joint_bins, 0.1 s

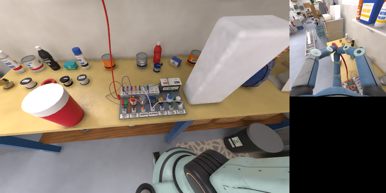R joints -22 -12 57 50 71 87, 286 297 820, 32 92 -22, 73 -39 -56, 4, tips 0 -14 147, 8 2 140, -8 1 141. Torso joints 317. Base. Head -5 55. Camera 41 204 639, 57 -5 -82, -9 -100 0

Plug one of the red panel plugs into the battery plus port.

127 128 128 128 128 128 1 128 128 128 128 128 128 128 128 128 128 130 139 128 128 128
